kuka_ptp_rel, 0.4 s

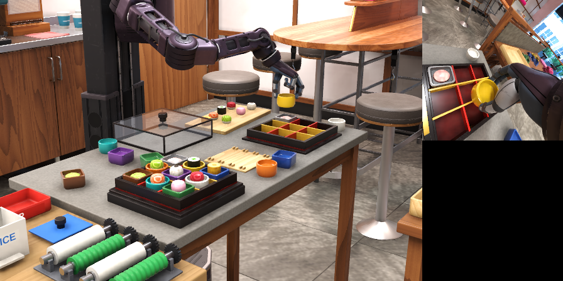R joints 62 30 -72 94 43 -66 41, 563 -31 150, -1 0 -100, 92 39 -1, 51, tips 12 7 105, 20 71 106, 6 71 105, -9 35 47, -18 35 43. Torso joints 750. Base. Camera 1085 -1774 607, -39 86 -32, 91 41 -1

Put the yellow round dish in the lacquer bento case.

PTP_REL {A1 1.48, A2 -14.73, A3 -3.25, A4 -20.59, A5 2.33, A6 8.61, A7 -9.65}
GRIP(36.7)
